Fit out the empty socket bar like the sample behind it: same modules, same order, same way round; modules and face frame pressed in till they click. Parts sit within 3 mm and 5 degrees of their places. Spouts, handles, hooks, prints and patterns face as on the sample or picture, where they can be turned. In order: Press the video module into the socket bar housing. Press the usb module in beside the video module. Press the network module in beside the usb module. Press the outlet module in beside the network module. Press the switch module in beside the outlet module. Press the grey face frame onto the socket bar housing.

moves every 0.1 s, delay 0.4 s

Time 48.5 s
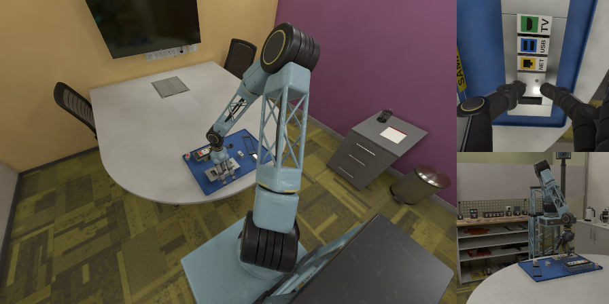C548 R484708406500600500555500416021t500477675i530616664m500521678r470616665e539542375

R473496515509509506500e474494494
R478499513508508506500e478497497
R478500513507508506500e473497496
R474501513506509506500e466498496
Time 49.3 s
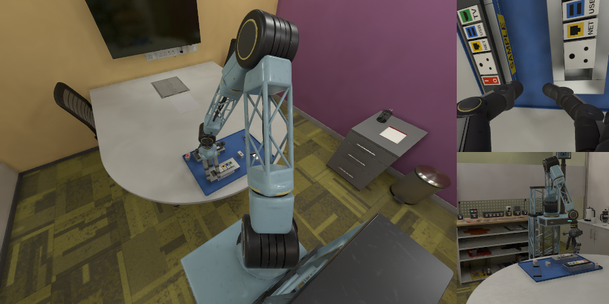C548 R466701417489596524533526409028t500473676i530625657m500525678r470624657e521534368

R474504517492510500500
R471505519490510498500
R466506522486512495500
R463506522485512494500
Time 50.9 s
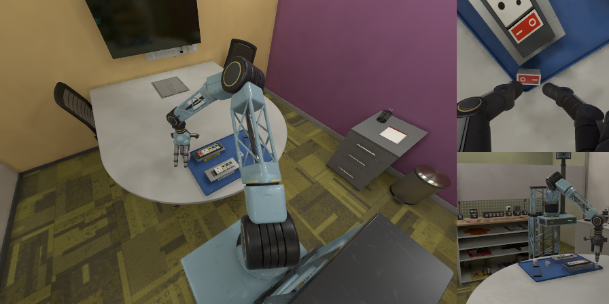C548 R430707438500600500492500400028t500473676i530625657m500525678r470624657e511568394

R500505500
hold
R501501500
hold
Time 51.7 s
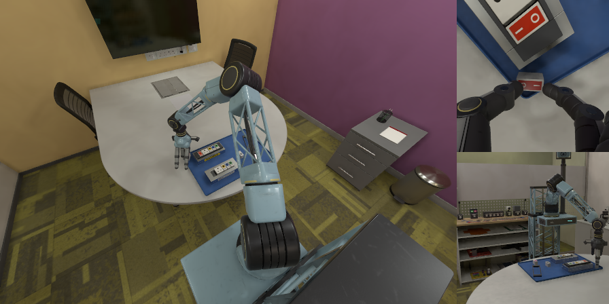C548 R430713438500600500492500400028t500473676i530625657m500525678r470624657e509572396

Rt500509500m500491500
Rt500501500m500498500
Rt500509497i500496503m500486495r500498502
Rt500520491i500493506m500470485r500495505
R500500500t500530485i500493506m500456474r500492506
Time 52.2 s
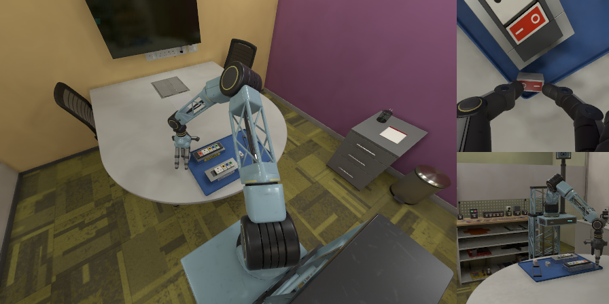C548 R430713438500600500492500400025t500474676i530625657m500523678r470624657e509572396

Ri500492506r500492507
Ri500492506r500492506
Ri500492506r500492506
Ri500492505r500492505
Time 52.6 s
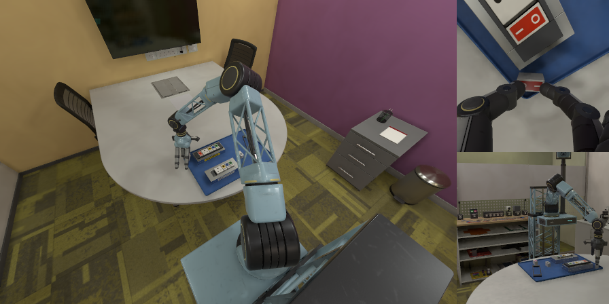C548 R430713438500600500492500400021t500476676i530621659m500520678r470623659e509572396

Ri500492505r500492505
Ri500492505r500492505
R501496499501499500500i500492505r500492505
R502486498502496502500i500493504r500494503
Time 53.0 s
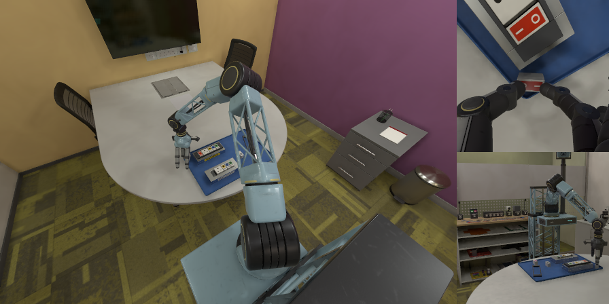C548 R430713438500600500492500400020t500477676i530612667m500520678r470613667e509572396

R505475496505490503500
R510469492510480504500
R513470487514471505500i500498501r500497501
R516478485517465504500
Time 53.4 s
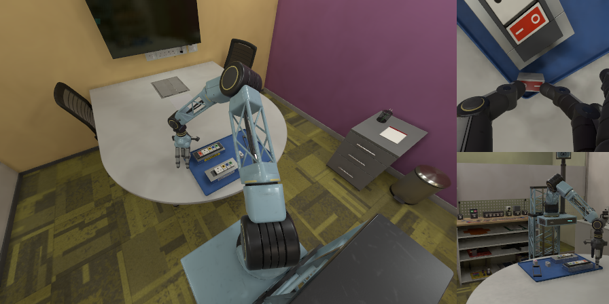C548 R430713438500600500492500400020t500477676i530604672m500520678r470604672e509571396

R518487485518463502500r500496502
R516495485517463499500
R516499486515465496500
R516501487512465492500
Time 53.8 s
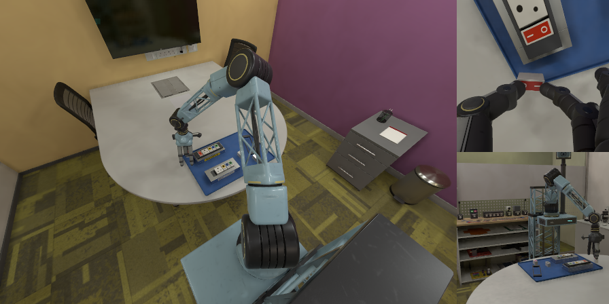C548 R433702436493599512518513402020t500477676i530598675m500520678r470599675e517558389

R516500487510464489500
R516500487508464487500
R517500487506464487500
R516500487505464486500
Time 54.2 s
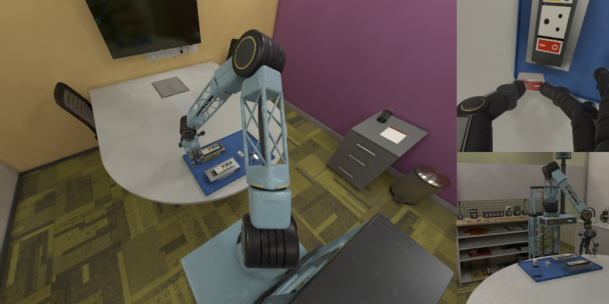C548 R440698430482594529563533430020t500477676i530597676m500520678r470595676e519545379

R516500488504463486500
R516500487504463486500
R516500487504463487500
R516499487505463487500
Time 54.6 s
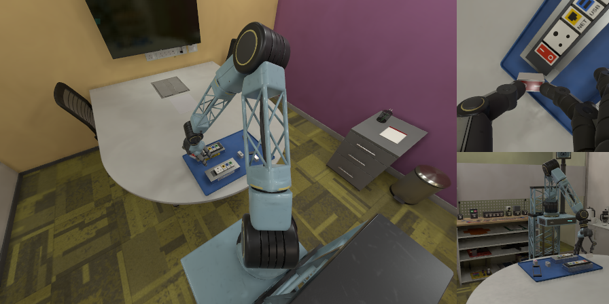C548 R446699425482593531593526475020t500477676i530597676m500520678r470595677e521541375

R516500487504463487500
R516500488504462488500
R516500487503462488500
R516500487503463488500
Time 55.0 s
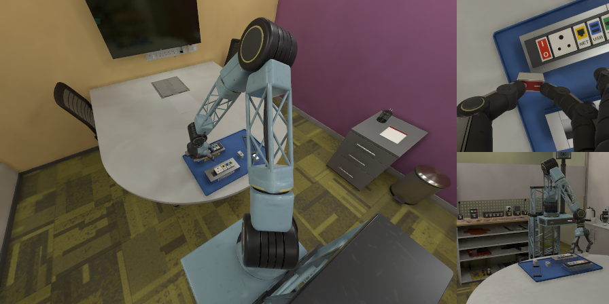C548 R453698420485594529596507527020t500477676i530597676m500520678r470595677e524538373

R515500487502464488500
R513500490500468490500e522504503
R512500492498473491500e537514512
R511501493497476491500e546523518
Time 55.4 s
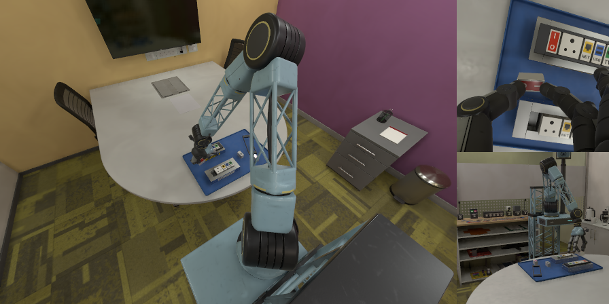C548 R460698415486595527569489572020t500477676i530597676m500520678r470595677e527536370

R510500493496475492500e550530520
R510500492494474492500e551535521
R511500493493473492500e540531517
R511501493492471493500e528524512
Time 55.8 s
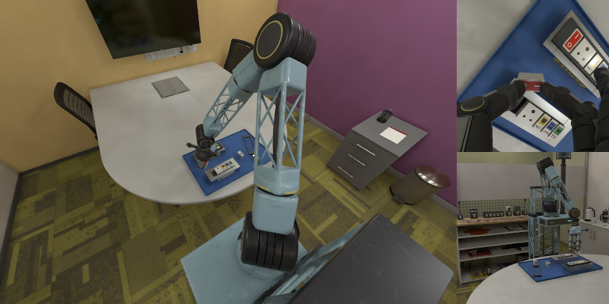C548 R465698410489597523528481594020t500477676i530597676m500520678r470595677e535537371

R511501491492469493500e521519509
R512502490493471495500e518517507
R511504492495476496500e515515506
R508504494497483498500e510511504
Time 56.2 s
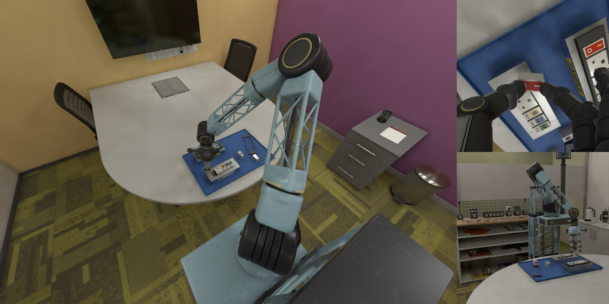C548 R469698407494599513490487599020t500477676i530597676m500520678r470595677e554550379

R503503497498491499500
R501502499
hold
hold
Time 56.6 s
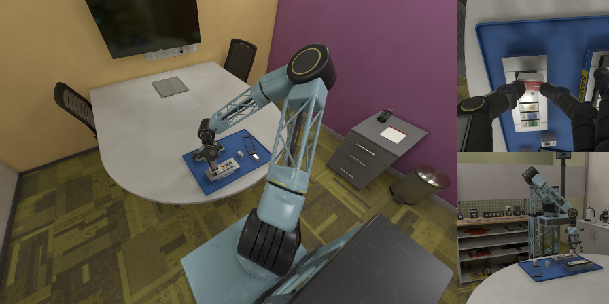C548 R474699403499600502452498588020t500477676i530597676m500520678r470595677e561556382

R500500500501500500500
hold
hold
R500503500500499500500
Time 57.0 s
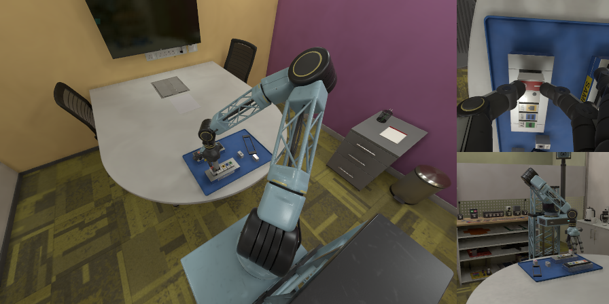C548 R475700402500600500445500584020t500477676i530597676m500520678r470595677e563558383

R501506499
R500508499
R500507499
R500507500
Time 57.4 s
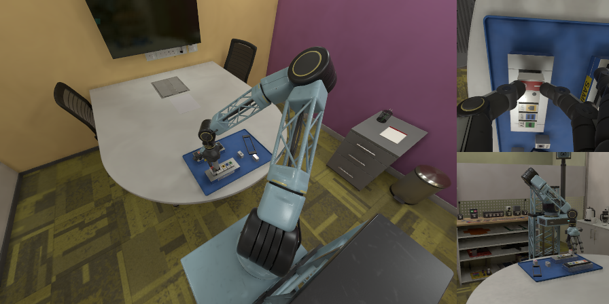C548 R475700402500600501445499584020t500477676i530597676m500520678r470595677e562558383

R501506500
R500504500
R500503500
hold
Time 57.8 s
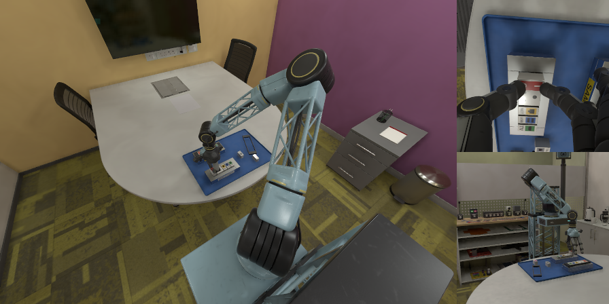C548 R475703402500600501444499583020t500477676i530597676m500520678r470595677e562560384

R500501500
hold
hold
R500503500
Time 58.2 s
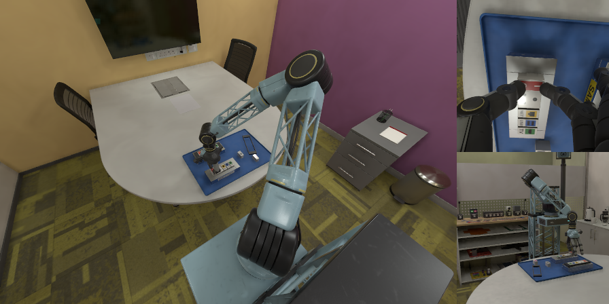C548 R476705402500600501444499583020t500477676i530597676m500520678r470595677e561561385

R500507500
R500509500
R500511500
R500511500
R500512500
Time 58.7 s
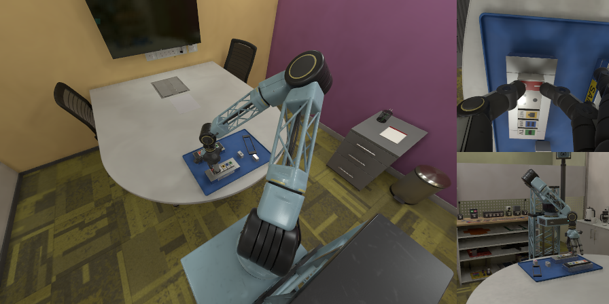C548 R476706402500600501444499583020t500477676i530597676m500520678r470595677e561561385

R500514500
R500516500
R500513500500500500500
hold
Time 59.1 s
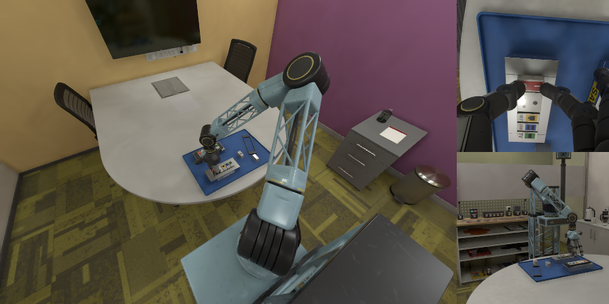C548 R475708402500600501444499583021t500476676i530597676m500520678r470595677e560562387

hold
hold
R501507499t500527488i500502499m500461479r500503498
R501502499t500514494i500513492m500479490r500514492
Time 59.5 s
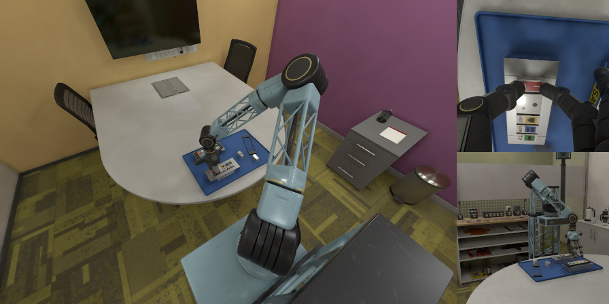C548 R475709403500600501444499583021t500476675i530597676m500520678r470595677e560563388

R501500499t500497500i500517490m500502499r500517491
R501496500t500491500i500522485m500511500r500522487
R504490504501503500500t500489501m500513501r500517488
R509486510503508501500t500491501i500510491m500511501r500512490
R521487521506517503500t500496501i500506495m500504501r500507494
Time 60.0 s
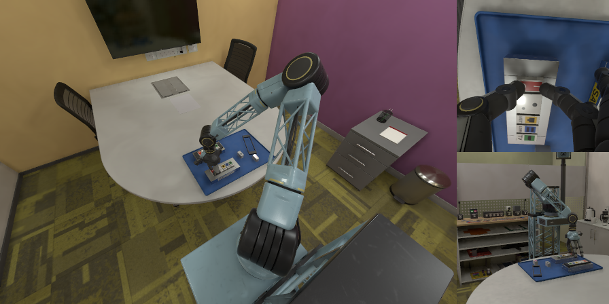C548 R475709402500600501444500583021t500476675i530598675m500520678r470596676e560563387

R531491532509525505500t500499500
R537495538511531506500m500499500
R537498539512532507500e513485482
R537500539512533508500e515491486
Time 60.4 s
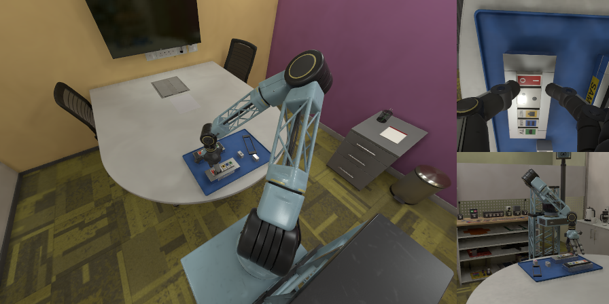C548 R477706403500600502447499585038t500468676i530620661m500530678r470620661e562560384

R539501539512534508500e529506490
R539501541509535509500e536516494
R540501543506535509500e533518495
R540500545501535508500e523515498
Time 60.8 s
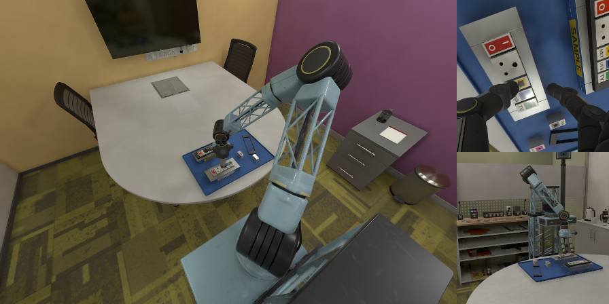C548 R490703418496598517486482597042t500466676i530625657m500531678r470625657e568552376

R540500544497535508500e519517500
R539500545492535507500e517522505
R538501544487533506500e515529511
R536502543485533505500e511534516
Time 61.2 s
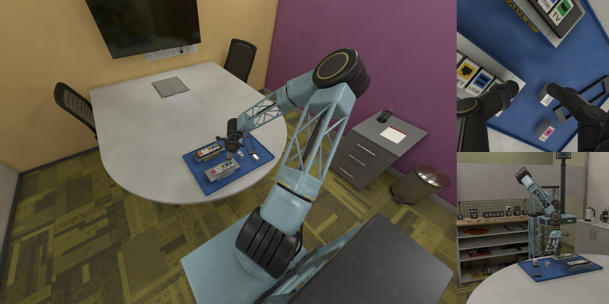C548 R506703435496595531536472589041t500466676i530625657m500531678r470625657e580557373

R538504544484534504500
R536504540487531502500
R529504533490524501500
R518502521495515500500
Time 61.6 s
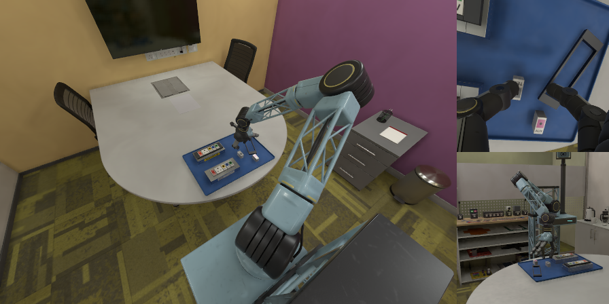C548 R520703451500597524572484567041t500466676i530625657m500531678r470625657e587565375

R508501509498506500500
hold
hold
R500500500
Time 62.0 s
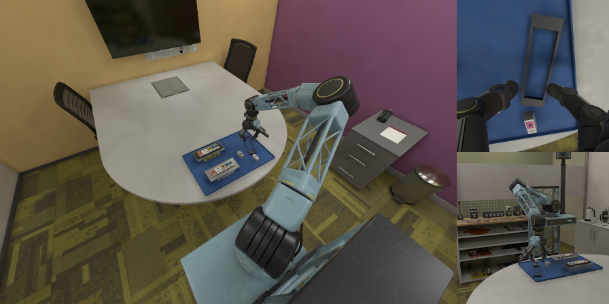C549 R536705469500600502596499527041t500466676i530625657m500531678r470625657e589579382

R500505501
R499513501500501500500
R498520501
R499522501
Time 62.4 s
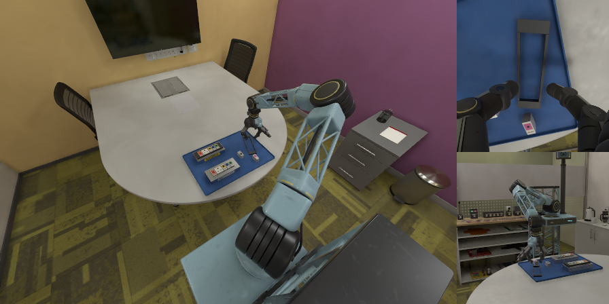C548 R538705471500600500598500522041t500466676i530625657m500531678r470625657e589581383

R500520500
R500517500
R499513500
R499509500
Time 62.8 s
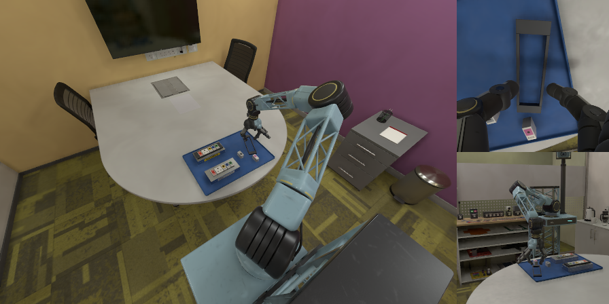C548 R538709472500600499598500521041t500466676i530625657m500531678r470625657e588584385

R500505500
hold
hold
Rt500502500m500498500
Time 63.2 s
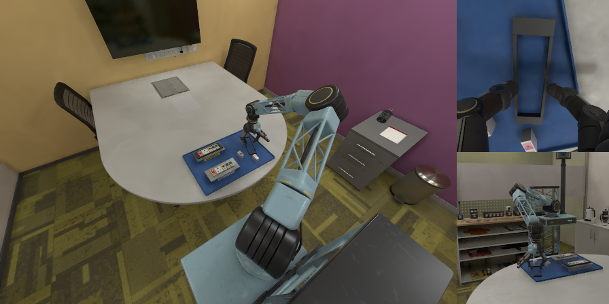C548 R538717472500600499598500521041t500466676i530625657m500531678r470625657e588588387

Rt500505500m500494500
Rt500509500m500491500
Rt500510500m500494500
Rt500505500m500493499
Rt500500499m500493499
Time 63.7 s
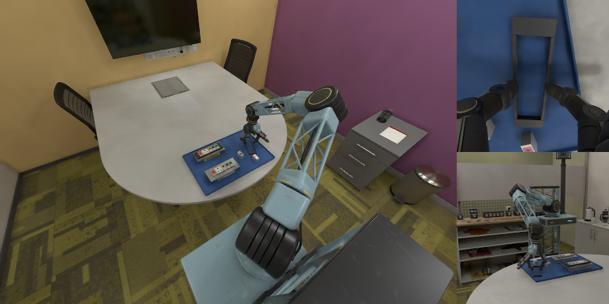C548 R538718472500600500598500521040t500467676i530625657m500531678r470625657e588589387

hold
R500501500t500508498i500499501m500490497r500499501
Rt500521493i500496503m500473489r500495504
Rt500532488i500492506m500458479r500493506
Rt500535485i500492506m500453474r500493506
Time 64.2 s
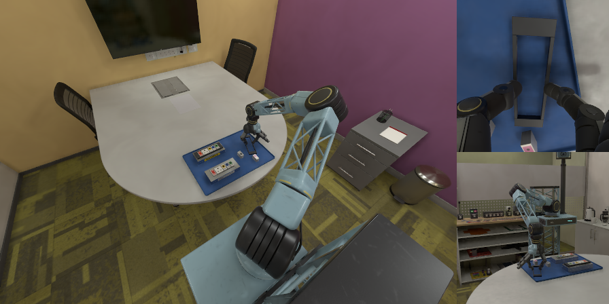C548 R538718472500600500598500521033t500471677i530625657m500527679r470625657e588589387

Ri500492506r500492506
Ri500492506r500492506
R500501500500500500500t500534485i500492505r500492506
Ri500492505r500492505
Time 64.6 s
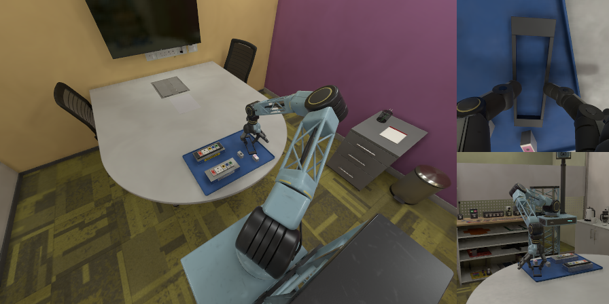C548 R538718472500600500598500521032t500471676i530619662m500526679r470620661e588589387

R500499500i500492505r500492505
R500489500i500492505
R499477499500499500500i500492505r500494503
R494468493500495500500i500492504
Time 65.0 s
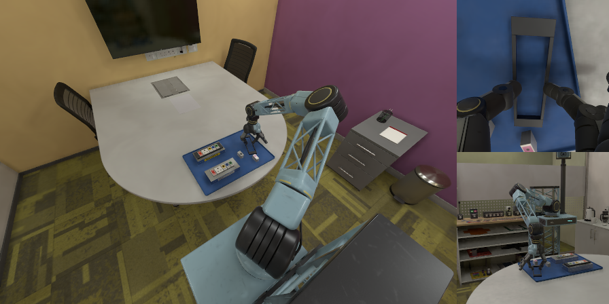C548 R538718472500600500598500521032t500471676i530610668m500526679r470611668e588589387

R487468485500488500500r500495502
R478474473500477499500i500496502r500495502
R470483463500468499500i500497501r500495502
R465492457500462499500
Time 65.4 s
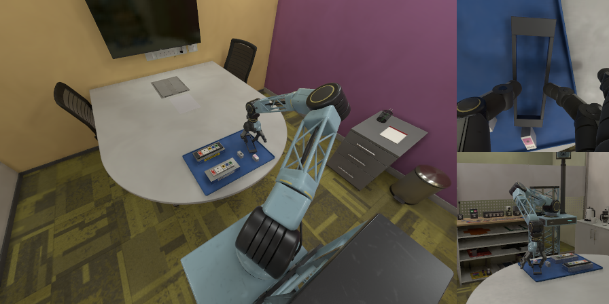C548 R538712472500600500598500522032t500471676i530600674m500526679r470602673e588586386

R464497457500460499500
R465499457499459499500
R464500456499459499500
R464500456499460499500
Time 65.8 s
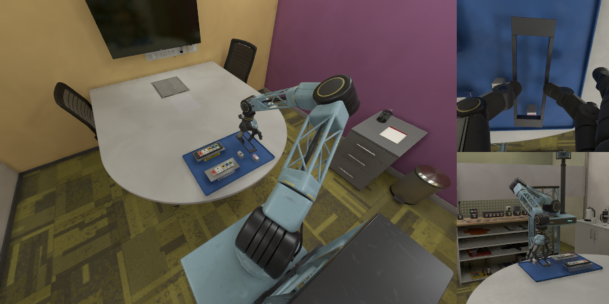C548 R530703462501600501588498548032t500471676i530596676m500526679r470597675e589577381

R465500456499460499500
R464500457499460499500
R465500456499459498500
R464500456498460498500
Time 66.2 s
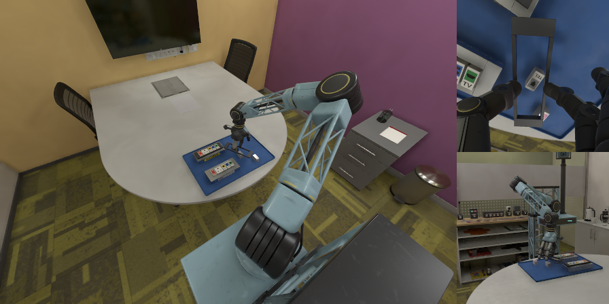C548 R514702442503600502540497591032t500471676i530594676m500526679r470595676e589573379

R465500458498462498500
R471502465498469499500
R478502473499478499500
R488502485499488500500
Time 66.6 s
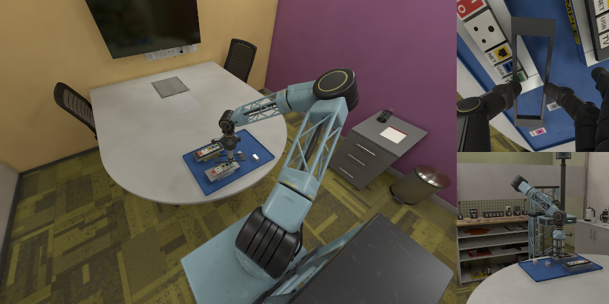C548 R499702424504600504483497599032t500471676i530594676m500526679r470595676e585571380

R495502494
hold
hold
hold
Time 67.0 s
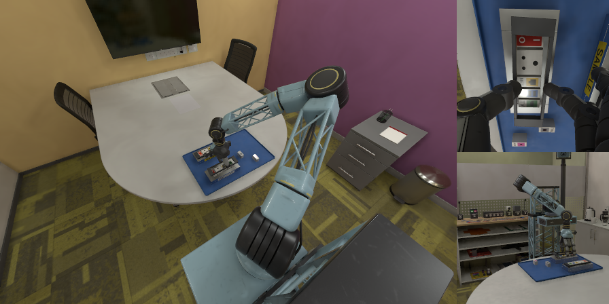C548 R489703411505600504446499584032t500471676i530594676m500526679r470595676e579571383

hold
R500501500
R500502500
R500503500
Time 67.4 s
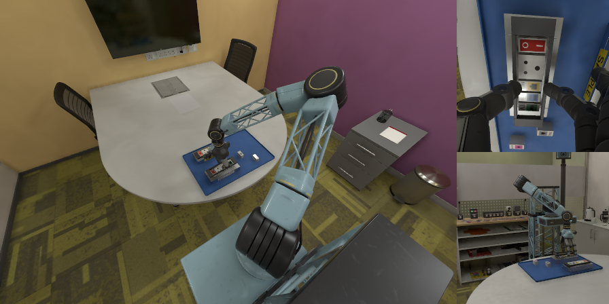C548 R488704410504600503445500583032t500471676i530594676m500526679r470595676e579572384

R501504500500500499500
R501504500
R501504501
R501503501
R502503501
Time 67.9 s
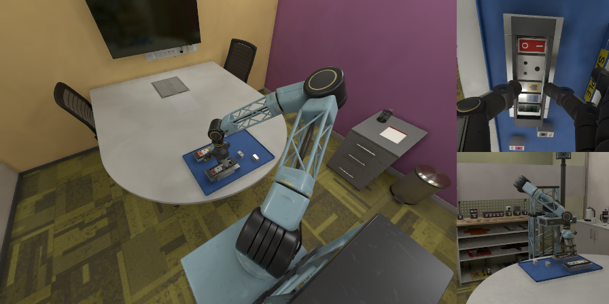C548 R488704410504600503445500583032t500471676i530594676m500526679r470595676e579572384

R501503501500500501500
R501503501499500502500
R501504501498500503500
R501504501498500503500
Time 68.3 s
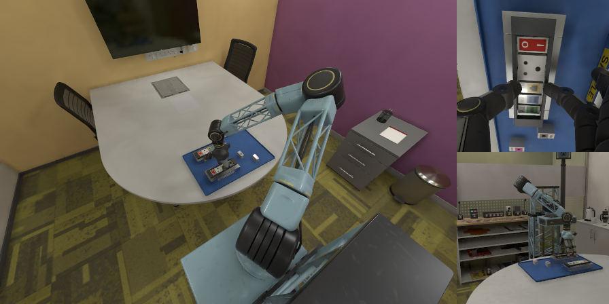C548 R489706411505600503445500583032t500471676i530594676m500526679r470595676e578573385

R501503500499500502500
hold
hold
hold
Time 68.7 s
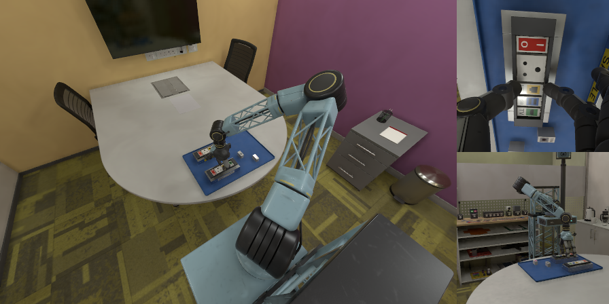C548 R489707411503600502445500583032t500471676i530594676m500526679r470595676e581575385

R500503500
R500507500
R500509500
R500511500
Re503510504
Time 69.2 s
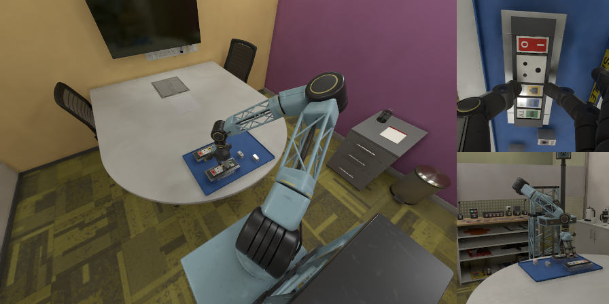C548 R489708411501600501445500583032t500471676i530594676m500526679r470595676e582576385

hold
hold
hold
R500506500t500530487i500503499m500458478r500502499
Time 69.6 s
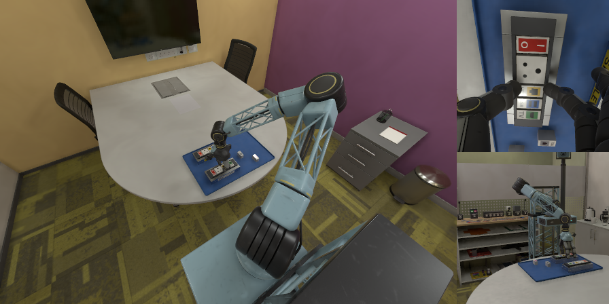C548 R489709411501600501445500583032t500471676i530594676m500526679r470595676e581577386

R501502500t500514495i500514493m500478491r500513493
R500499500t500494499i500520489m500504498r500525485
R500495500t500487500i500521487m500514500r500521487
R500483500501500501500t500485500i500517488m500517500r500516489
R501471499502500501500t500489500i500512490m500513500r500509493
